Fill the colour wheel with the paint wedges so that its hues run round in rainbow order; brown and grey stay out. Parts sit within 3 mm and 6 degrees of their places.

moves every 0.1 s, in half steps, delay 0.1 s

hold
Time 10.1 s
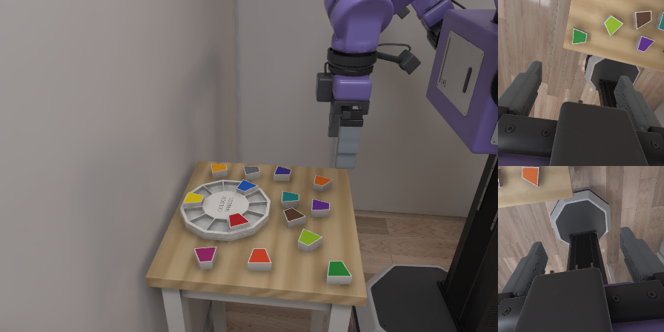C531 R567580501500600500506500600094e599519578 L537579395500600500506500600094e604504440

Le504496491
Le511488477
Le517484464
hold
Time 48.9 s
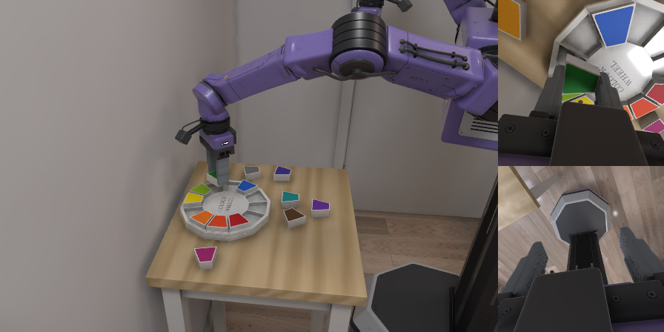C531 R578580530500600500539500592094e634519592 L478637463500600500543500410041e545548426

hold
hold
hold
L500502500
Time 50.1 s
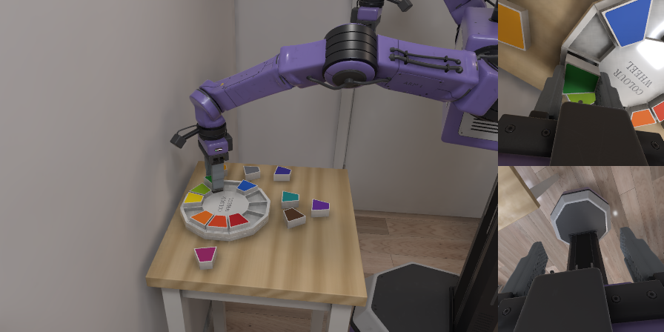C531 R578580529500600500539500592094e634519592 L477641464500600500538500408041e544551427

L500514500
L500514500
L500516500
L500512500
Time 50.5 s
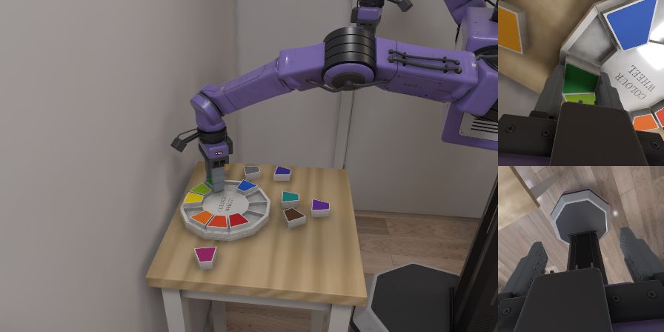C531 R578580529500600500539500592094e634519592 L477644464500600500538500408041e544552428

hold
hold
L500500498500500500517
hold
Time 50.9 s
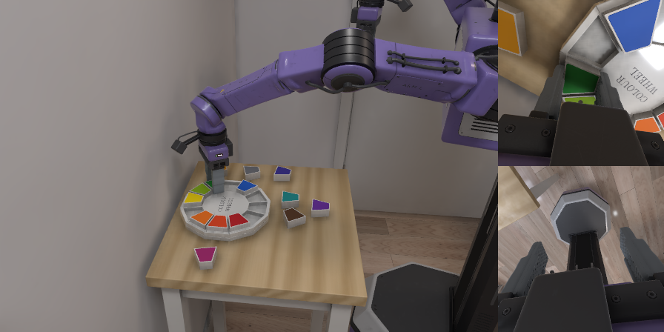C531 R578580529500600500539500592094e634519592 L477645464500600500538500408043e544553428

hold
hold
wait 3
L500482502
L500464502500498500500
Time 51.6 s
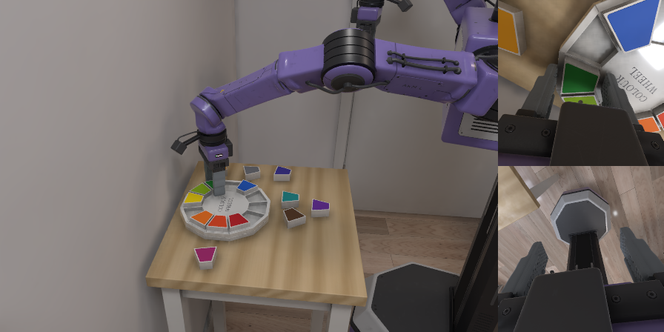C531 R578580529500600500539500592094e634519592 L477645464500600500538500408058e544553428

L500454508500488500500
L501458516500472500500
L503468532500450500500
L500478546500430500500
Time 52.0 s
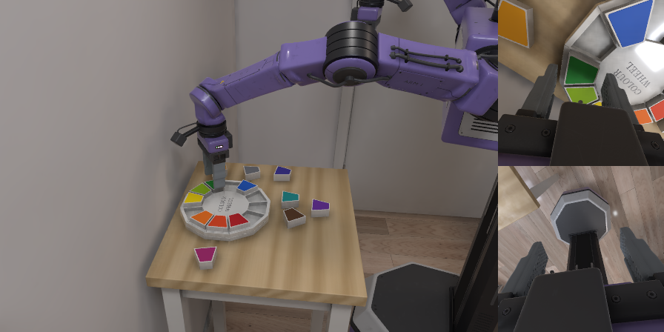C531 R578580529500600500539500592094e634519592 L477638465500600500546500411058e545548429

L500488558500412500500
L500494564500402500500
L502498566500396500500e502510556
L502500566502394500500e502512560
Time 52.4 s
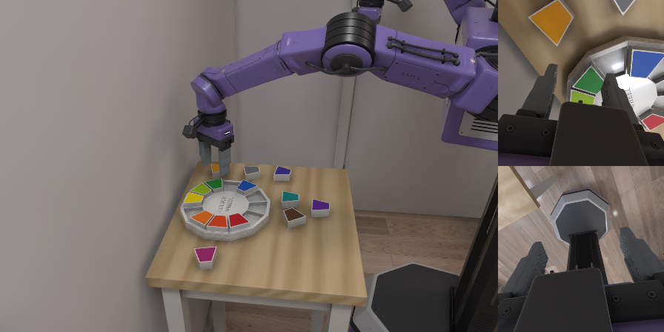C531 R578580529500600500539500592094e634519592 L477636475500600500584500445058e545548439

L502510564502400500500e504520556
L500516558500410500500
L502524546500428500500
L501526534500446500500
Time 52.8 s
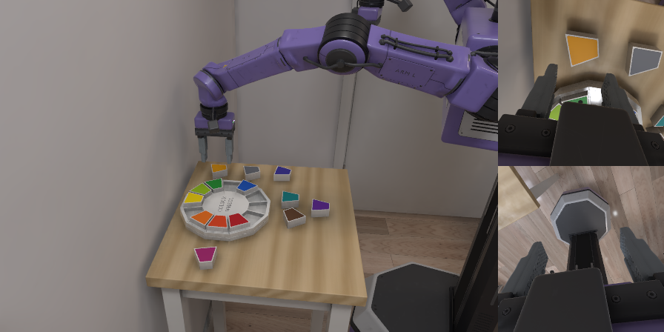C531 R578580529500600500539500592094e634519592 L477637485500600500600500500058e546552449

L501520518
L500512508500486500500
hold
hold
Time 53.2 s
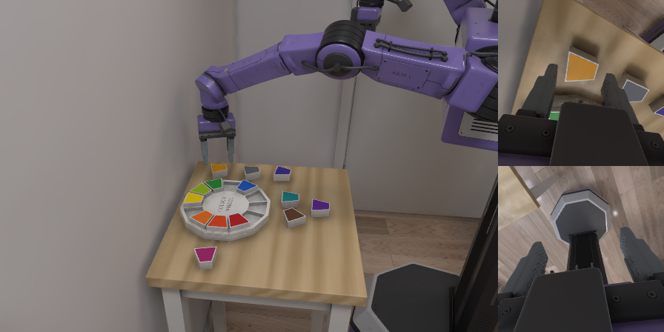C531 R578580529500600500539500592094e634519592 L477640489500600500598500518058e546555451

hold
L502514500500502502500
L502528500
L502536500500502500500
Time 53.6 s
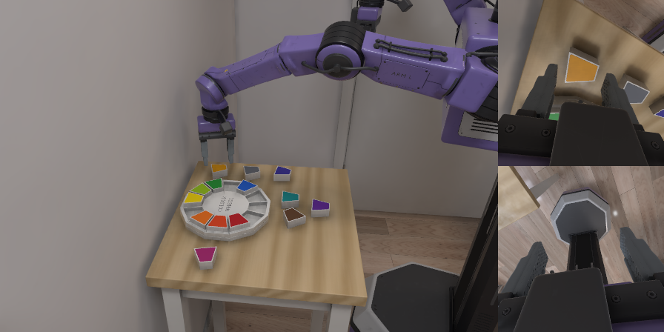C531 R578580529500600500539500592094e634519592 L478642489500600500598500518058e546555451

L500530500
L500522500
L500516500
hold
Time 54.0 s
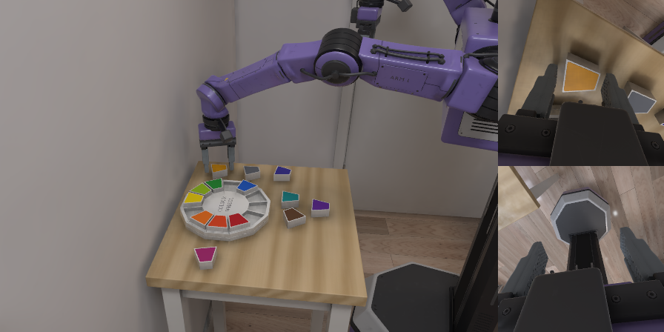C531 R578580529500600500539500592094e634519592 L477647489500600500598500518058e545559452

hold
hold
L500500500500500500470
hold
